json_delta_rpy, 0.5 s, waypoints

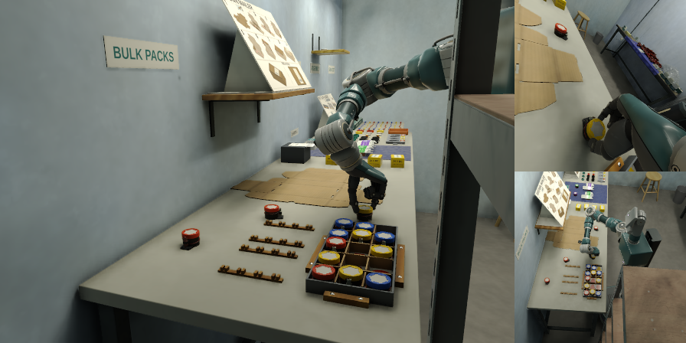R 257 -233 37, -1 -1 -100, -89 -45 2, 22, tips 15 21 124, 15 72 125, 6 44 72, -10 40 64, -21 39 57. Base. Camera 427 739 367, 11 -97 -23, -99 -11 -3

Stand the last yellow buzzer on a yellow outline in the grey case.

{"arm": {"position": {"x": -3.9, "y": 23.9, "z": 51.5}, "rotation": {"roll": 0.1, "pitch": 0.0, "yaw": 0.5}, "grip": 0.07, "thumb": {"thumb_x": 0.5, "thumb_y": 10.2, "thumb_z": -1.2}, "index": {"index_x": 0.9, "index_y": -10.0, "index_z": -1.8}, "middle": {"middle_x": 0.0, "middle_y": 0.0, "middle_z": -5.6}, "ring": {"ring_x": 0.2, "ring_y": -0.2, "ring_z": -5.4}, "little": {"little_x": 0.3, "little_y": 0.1, "little_z": -4.3}}, "base": {"forward": 0.1, "left": 0.0, "turn_left": 0.0}}
